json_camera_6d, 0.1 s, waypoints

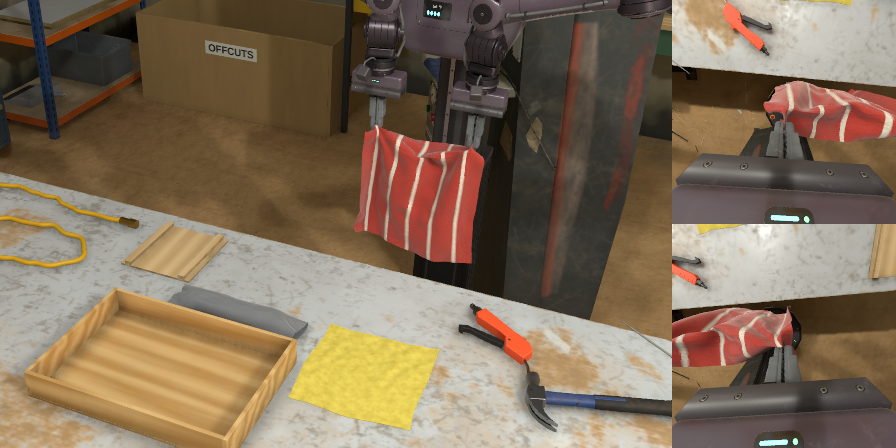R 90 -225 1840, -3 85 53, -93 -22 30, 2. L 293 -177 1774, -4 85 53, -93 -22 29, 3. Base. Camera 1114, 3 -85 -53
{"right": {"position": [0.090, -0.225, 1.840], "rotation": [-0.365, 0.483, -0.796, -0.930, -0.217, 0.295], "gripper": 0.002}, "left": {"position": [0.293, -0.177, 1.774], "rotation": [-0.367, 0.482, -0.796, -0.930, -0.222, 0.294], "gripper": 0.003}, "base": [0.000, 0.000, 0.000]}

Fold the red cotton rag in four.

{"right": {"position": [0.089, -0.204, 1.853], "rotation": [-0.373, 0.480, -0.794, -0.927, -0.222, 0.301], "gripper": 0.004}, "left": {"position": [0.293, -0.156, 1.787], "rotation": [-0.366, 0.482, -0.796, -0.930, -0.221, 0.294], "gripper": 0.004}, "base": [0.000, 0.000, 0.000]}
